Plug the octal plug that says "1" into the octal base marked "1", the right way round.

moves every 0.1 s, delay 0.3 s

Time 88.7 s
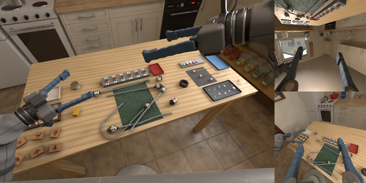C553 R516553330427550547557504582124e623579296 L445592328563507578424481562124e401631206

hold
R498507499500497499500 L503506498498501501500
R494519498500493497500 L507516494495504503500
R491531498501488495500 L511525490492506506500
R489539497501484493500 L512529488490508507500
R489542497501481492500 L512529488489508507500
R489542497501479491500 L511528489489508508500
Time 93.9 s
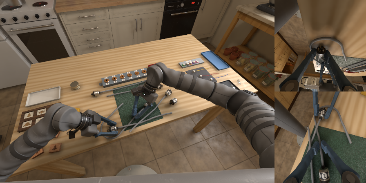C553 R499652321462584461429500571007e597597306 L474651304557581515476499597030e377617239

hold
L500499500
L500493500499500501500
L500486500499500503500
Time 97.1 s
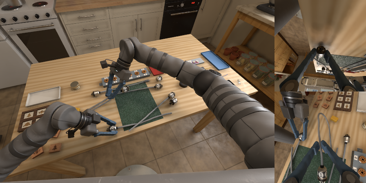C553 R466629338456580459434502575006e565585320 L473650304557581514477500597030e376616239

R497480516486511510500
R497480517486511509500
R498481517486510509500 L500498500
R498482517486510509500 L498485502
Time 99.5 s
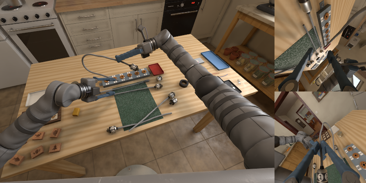C553 R476597370409518463477552582006e568590318 L469626353554556563509422562054e378614255

L507490508519511510500
L508489505519512510500
L508488502519512510500
L509489499518513510500
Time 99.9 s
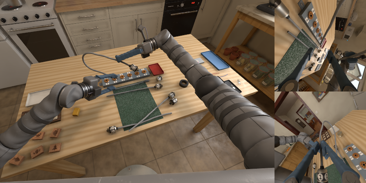C553 R476597370409518463477552582006e568590318 L471623358555547569522412543054e378613255

L509488497517513510500
L510487495517514509500
L510488493517515509500
L511488492517516509500
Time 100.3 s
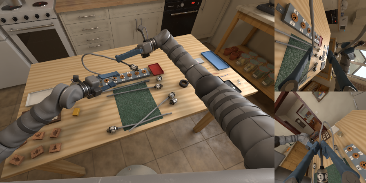C553 R476597370409518463477552582006e568590318 L474619359561538570539409515054e375610256

L512488491516516509500
L513488491515516509500
L513490492514516508500
L511492496512514507500
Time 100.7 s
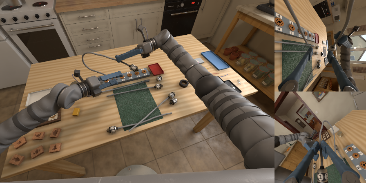C553 R476597370409518463477552582006e568590318 L478615357569531566550414489054e371604259

L510495499510511505500
L507497501506507503500
hold
hold
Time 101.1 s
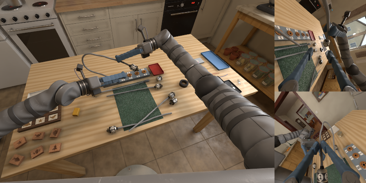C553 R476597370409518463477552582006e568590318 L482611355577527558554423465054e367594264

hold
hold
hold
hold
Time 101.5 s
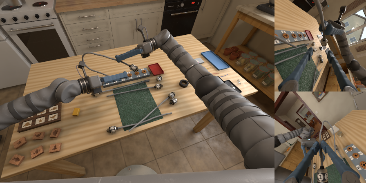C553 R476597370409518463477552582006e568590318 L484611355580526554553427458054e366590267

hold
hold
hold
hold
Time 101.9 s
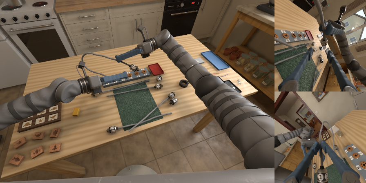C553 R476597370409518463477552582006e568590318 L484611355580526554553426458054e366590267

hold
hold
hold
hold
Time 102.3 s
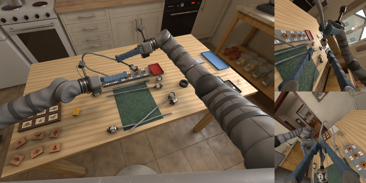C553 R476597370409518463477552582006e568590318 L484611355580526554553426458054e366590267

hold
hold
hold
hold
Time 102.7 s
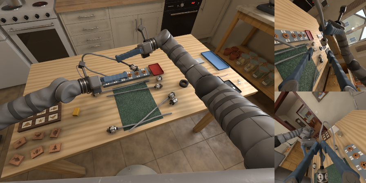C553 R476597370409518463477552582006e568590318 L484611355580526554553426458054e366590267

hold
hold
hold
hold
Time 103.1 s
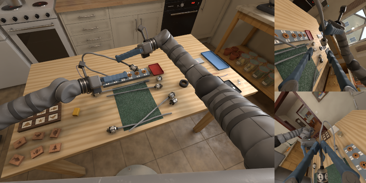C553 R476597370409518463477552582006e568590318 L484611355580526554553426458054e366590267

hold
hold
hold
hold
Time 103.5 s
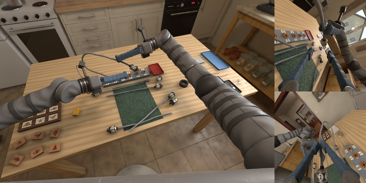C553 R476597370409518463477552582006e568590318 L484611355580526554553426458054e366590267

hold
hold
hold
hold
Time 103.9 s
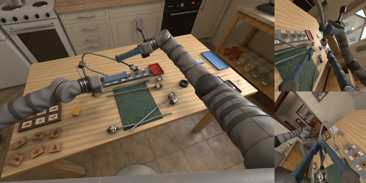C553 R476597370409518463477552582006e568590318 L484611355580526554553426458054e366590267

hold
hold
hold
L509495505495498498492
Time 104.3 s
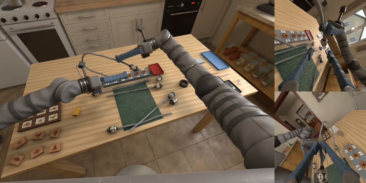C553 R476597370409518463477552582006e568590318 L484611355580526554553426458054e366590267

L518491510490495495500
L524490515485492492500
L522493517483490491500
L521497521483490491500
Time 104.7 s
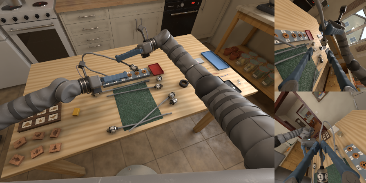C553 R476597370409518463477552582006e568590318 L484610355579527554553426459054e367591268

L521500524485491492500
L520503525490494495500
L518503523
L512503516
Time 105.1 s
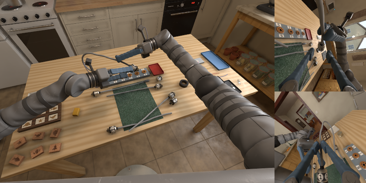C553 R476597370409518463477552582006e568590318 L492608361577530557548415479046e376600273

hold
hold
L500500500500500500460
L500500500500500500460
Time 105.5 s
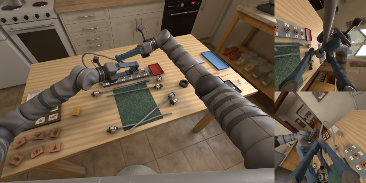C553 R476597370409518463477552582006e568590318 L499609368575531558545411489046e385604280

L500500500500500500460
hold
hold
L500500499500500500468
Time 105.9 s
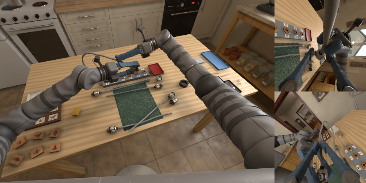C553 R476597370409518463477552582006e568590318 L499609369575531558545412489046e385604281

hold
hold
hold
hold
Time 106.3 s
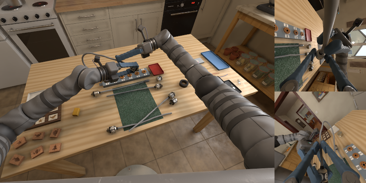C553 R476597370409518463477552582006e568590318 L499609369575531558545412489030e385604281

hold
R500500500500500500521
hold
hold
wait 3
